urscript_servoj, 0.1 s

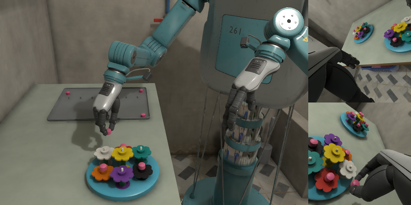R joints 33 22 -29 94 23 -73 15, 550 -180 879, -1 -1 -100, 97 25 -1, 4, tips 15 34 124, 16 62 125, 6 45 63. L joints 37 29 -47 139 17 -113 58, 388 132 991, 0 0 -100, -100 0 0, 96, tips 15 12 123, 21 -106 124, 4 -106 125. Torso joints 353. Base. Camera 931 357 1290, -65 -61 -44, -69 72 2
servoj([0.5820, 0.3783, -0.4986, 1.6355, 0.4002, -1.2715, 0.2630]) # right
rq_move(244) # right
set_thumb([0.015, 0.034, 0.124]) # right
set_index([0.016, 0.062, 0.125]) # right
set_middle([0.006, 0.045, 0.063]) # right
servoj([0.6544, 0.5104, -0.8154, 2.4270, 0.2995, -1.9698, 1.0189]) # left
rq_move(0) # left
set_thumb([0.015, 0.012, 0.123]) # left
set_index([0.021, -0.106, 0.124]) # left
set_middle([0.004, -0.106, 0.125]) # left
set_torso([0.353])
set_base([0.000, 0.000, 0.0000])

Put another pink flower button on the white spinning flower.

servoj([0.6757, 0.2961, -0.5345, 1.4750, 0.3984, -1.2113, 0.2159]) # right
rq_move(255) # right
set_thumb([0.016, 0.046, 0.120]) # right
set_index([0.017, 0.050, 0.121]) # right
set_base([0.000, 0.000, 0.0002])
